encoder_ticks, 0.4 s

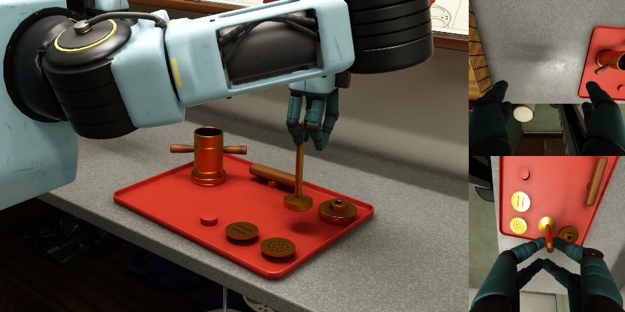R joints 112 53 -110 102 102 -86 37, 480 -240 169, 0 -1 -100, 99 15 0, 5, tips 19 -7 129, 19 14 129, -19 -1 127, -19 -11 128. L joints 109 53 -95 96 -78 98 -46, 489 248 235, 0 0 -100, 0 -100 0, 112, tips 19 66 131, 19 -66 131, -19 -66 131, -19 66 131. Torso joints 660. Camera -294 -685 502, 73 57 -38, 62 -79 2
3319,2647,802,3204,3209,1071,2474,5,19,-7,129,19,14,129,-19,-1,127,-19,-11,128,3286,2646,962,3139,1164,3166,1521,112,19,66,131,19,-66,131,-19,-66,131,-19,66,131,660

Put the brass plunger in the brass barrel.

3307,2391,877,3023,3275,1029,2220,0,19,9,121,19,-12,115,-19,-21,113,-19,11,116,3285,2647,962,3141,1164,3165,1522,112,19,66,131,19,-66,131,-19,-66,131,-19,66,131,661
